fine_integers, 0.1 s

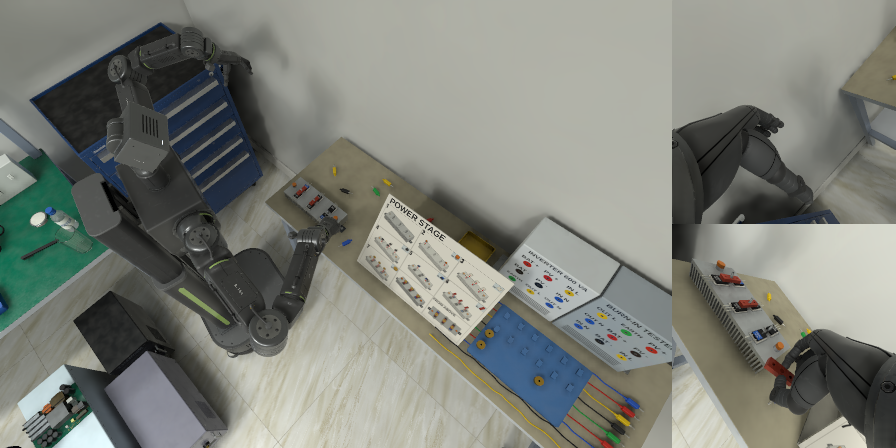R 410 -272 83, 7 4 -100, 85 52 8, 4, tips 15 27 90, 16 49 91, 6 38 53, -8 36 47, -19 35 43. L 448 330 313, 0 0 -100, -100 0 0, 81, tips 13 10 103, 18 -89 104, 3 -90 105, -11 -90 102, -24 -88 86. Base. Camera 173 -798 1211, 22 42 -88, 82 -56 -7
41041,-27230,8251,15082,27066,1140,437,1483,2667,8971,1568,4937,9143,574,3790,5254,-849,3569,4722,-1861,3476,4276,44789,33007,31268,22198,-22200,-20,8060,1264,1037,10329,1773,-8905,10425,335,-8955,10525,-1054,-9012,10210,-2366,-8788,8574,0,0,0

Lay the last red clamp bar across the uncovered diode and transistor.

42102,-25720,8291,19584,23753,996,0,1551,3152,8774,1633,4482,8940,575,3793,5246,-854,3582,4702,-1817,3486,4334,44821,32986,31264,22190,-22195,-4,8060,1264,1037,10329,1773,-8905,10425,335,-8955,10524,-1054,-9012,10210,-2366,-8788,8574,-4,11,0
